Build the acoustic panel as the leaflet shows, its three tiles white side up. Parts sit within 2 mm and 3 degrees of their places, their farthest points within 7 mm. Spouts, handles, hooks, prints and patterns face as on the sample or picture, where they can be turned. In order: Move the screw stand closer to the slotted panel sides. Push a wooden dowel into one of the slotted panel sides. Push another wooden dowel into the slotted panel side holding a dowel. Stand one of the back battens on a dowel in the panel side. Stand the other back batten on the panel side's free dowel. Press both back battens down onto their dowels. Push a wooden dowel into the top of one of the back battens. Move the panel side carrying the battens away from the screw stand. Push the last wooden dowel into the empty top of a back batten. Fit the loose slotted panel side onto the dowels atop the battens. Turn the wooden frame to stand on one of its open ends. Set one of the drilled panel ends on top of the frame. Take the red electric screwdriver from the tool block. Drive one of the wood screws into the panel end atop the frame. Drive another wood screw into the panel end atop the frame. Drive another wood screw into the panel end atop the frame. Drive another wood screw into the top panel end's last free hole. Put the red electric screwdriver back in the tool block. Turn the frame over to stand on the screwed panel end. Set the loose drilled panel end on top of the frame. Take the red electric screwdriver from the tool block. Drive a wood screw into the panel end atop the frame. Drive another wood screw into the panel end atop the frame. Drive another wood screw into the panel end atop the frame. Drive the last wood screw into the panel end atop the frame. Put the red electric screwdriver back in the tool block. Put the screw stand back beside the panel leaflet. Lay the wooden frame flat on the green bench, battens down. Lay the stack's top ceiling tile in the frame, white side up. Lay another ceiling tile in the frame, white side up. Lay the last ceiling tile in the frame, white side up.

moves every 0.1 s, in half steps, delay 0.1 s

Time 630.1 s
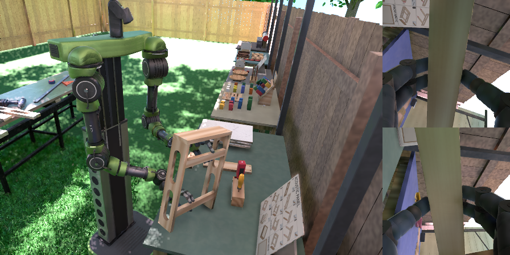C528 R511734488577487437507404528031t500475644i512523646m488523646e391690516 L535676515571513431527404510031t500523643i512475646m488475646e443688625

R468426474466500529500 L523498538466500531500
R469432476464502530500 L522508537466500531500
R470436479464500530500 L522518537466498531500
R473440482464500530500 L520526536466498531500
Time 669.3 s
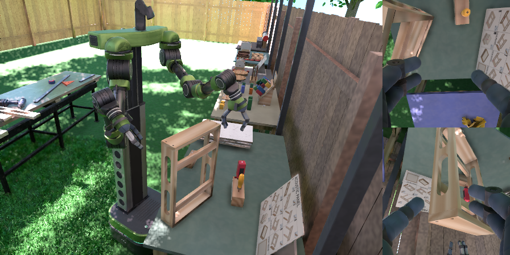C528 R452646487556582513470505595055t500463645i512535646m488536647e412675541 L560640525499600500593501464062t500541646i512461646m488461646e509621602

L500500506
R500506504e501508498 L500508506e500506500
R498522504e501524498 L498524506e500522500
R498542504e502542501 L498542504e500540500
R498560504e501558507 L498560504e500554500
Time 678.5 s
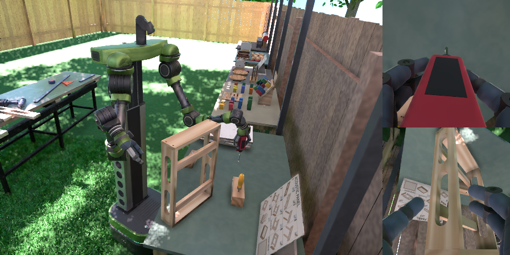C528 R452666487556582513470505595055t500463645i512535646m488536647e412695541 L598722619500600500595500533035t500525644i512473646m488473646e512696658

L504506543500486500500
hold
L501498509502496501500
hold
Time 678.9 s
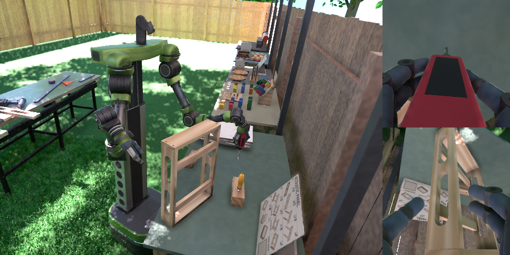C528 R452666487556582513470505595055t500463645i512535646m488536647e412695541 L598723626500600500592500540035t500525644i512473646m488473646e511696660

L499496502
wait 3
L499498502
L499500502
hold
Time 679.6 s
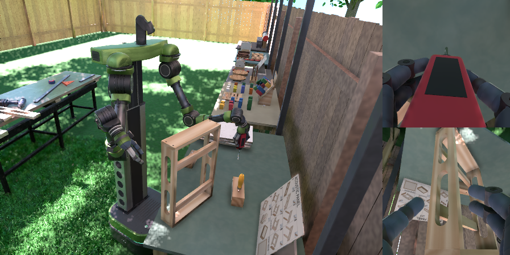C528 R452666487556582513470505595055t500463645i512535646m488536647e412695541 L599723626500600501592500540035t500525644i512473646m488473646e512696659

hold
hold
hold
R499494502 L497494503
R499486502e503488499 L497484503e500488500
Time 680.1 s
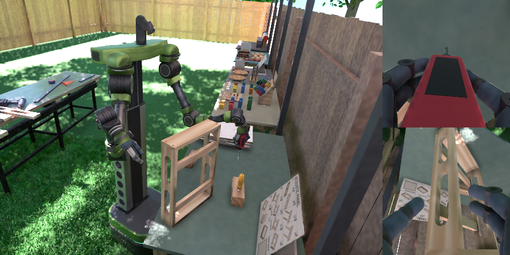C528 R452666487556582513470505595055t500463645i512535646m488536647e412695541 L599723626500600501592500540035t500525644i512473646m488473646e512696659

R499472502e503474499 L498470504e500474500
R497456503e502458501 L499454502e503456499
R497442503e502444496 L499440502t500461479m500537483e503444497
R497430503e501436492 L499428502e505438498
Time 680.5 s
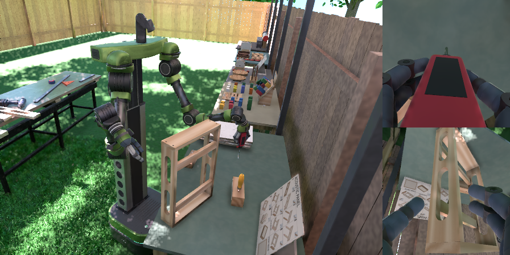C528 R452661487556582513470505595055t500463645i512535646m488536647e412690540 L599718626500600501592500540035t500525644i512473646m488473646e512691659

R498428504e502434490 L499426502e505436498
R498434504e502438494 L499432502e503438497
R498438504e503440497 L498436504e503440499
R498440504e503440499 L498438504e503440499
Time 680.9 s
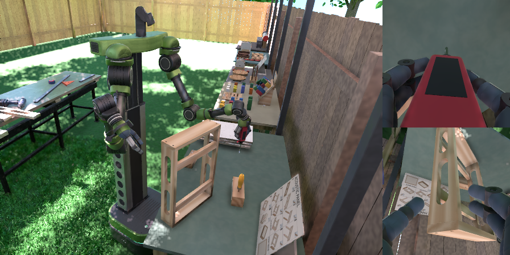C528 R452651487556582513470505595055t500463645i512535646m488536647e412681539 L599708626500600501592500540035t500525644i512473646m488473646e512682659

R498438504e503440499 L498436504e503440499
R498440504e502442501 L498440504e501440498
R498440504e502442501 L499440502e501440498
R498440504e503440499 L499440502e503440499
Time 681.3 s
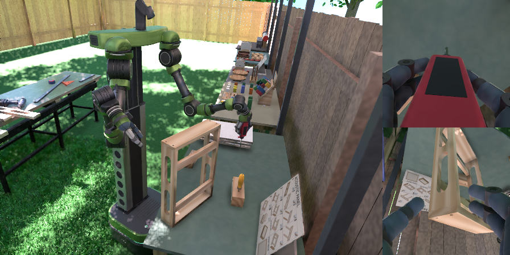C528 R452642487556582513470505595055t500463645i512535646m488536647e412672539 L599699626500600501592500540035t500525644i512473646m488473646e512674659

R499440502e502442501 L499440502e501440498
R499440502e503440499 L499438502e503440499
R497440501e502442501 L497438503e501440498
R497442503e502442501 L497440503e500440500
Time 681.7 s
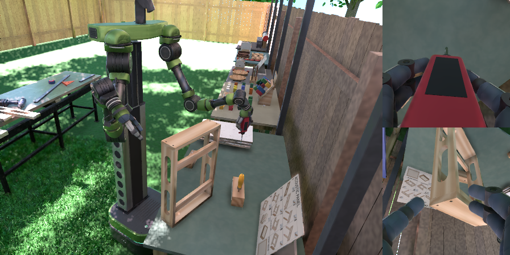C528 R452633487556582513470505595055t500463645i512535646m488536647e412663539 L599691626500600501592500540035t500525644i512473646m488473646e512665659

R497448503e501446507 L497446503e500442500
R498460504e502456512 L499460502e499448502
R498476504 L499474502
hold
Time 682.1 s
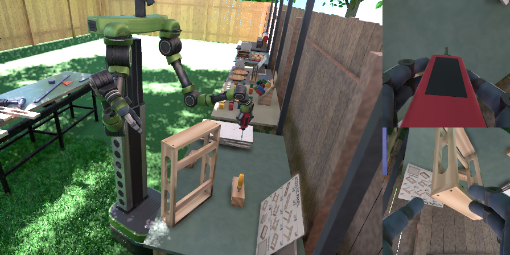C528 R452627487556582513470505595055t500463645i512535646m488536647e412656541 L598684626500600501592500540035t500525644i512473646m488473646e512657659

hold
hold
hold
B499498500
B496491501
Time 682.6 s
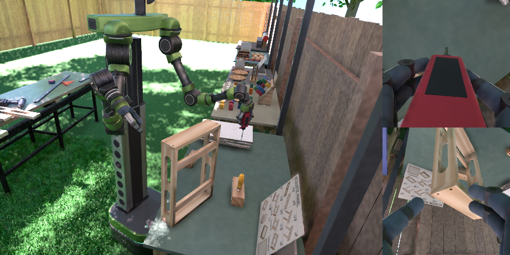C528 R452627487556582513470505595055t500463645i512535646m488536647e412655541 L599684626499600501592500540035t500525644i512473646m488473646e511656659

B491482503
B486473504
B482464505
Lt500461480i500537483 B478456505
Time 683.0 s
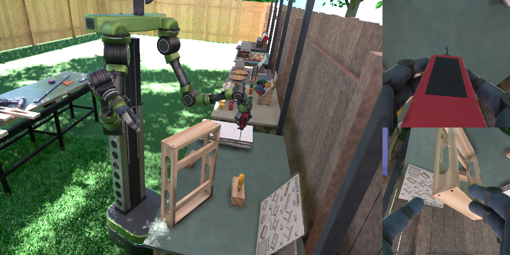C528 R445626483555582513469505595055t500463645i512535646m488536647e403655535 L590684623499600501591500541035t500525644i512473646m488473646e502657655

B475449507
B473445508
B471440509
B469437509
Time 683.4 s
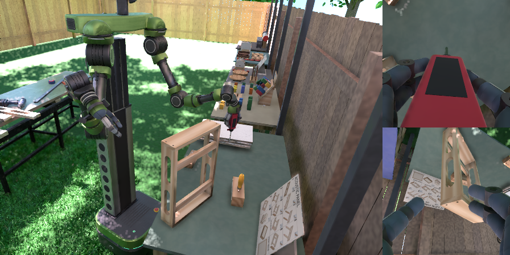C528 R428626471555582515467505594055t500463645i512535646m488536647e385655522 L571683615500600501591500543035t500525644i512473646m488473646e480656644

B468435509
B468434509
B468435509
B469437508
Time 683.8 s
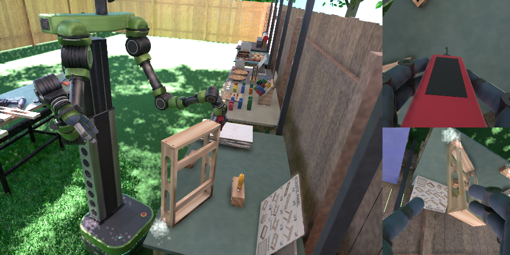C528 R408626456555582516465505593055t500463645i512535646m488536647e362655506 L547684603499600501589500545035t500525644i512473646m488473646e455656630

B470440508
B473445507
B476451507
B480458506
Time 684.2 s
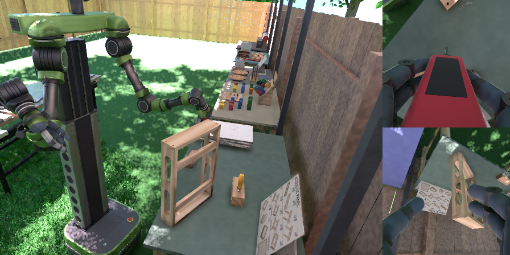C528 R388627442555582517463505593055t500463645i512535646m488536647e344655491 L524683592500600501588500547035t500525644i512473646m488473646e434656617

B483466505
B487475503
B491484502
B496492501
